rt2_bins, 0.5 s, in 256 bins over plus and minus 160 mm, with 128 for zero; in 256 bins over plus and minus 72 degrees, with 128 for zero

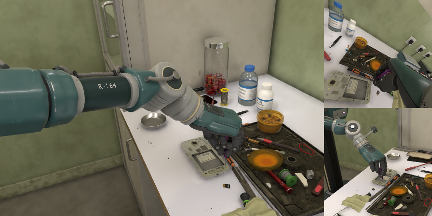R 659 -339 63, 14 2 -99, 96 -24 14, 0, tips 15 41 124, 24 56 126, 6 54 125, -10 41 62, -21 40 56. Camera 398 -757 447, 26 83 -49, 94 -33 -8

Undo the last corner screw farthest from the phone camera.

0 131 130 128 129 128 35 254 128 128 128 128 128 128 128 128 128 128 128 128 128 128 128
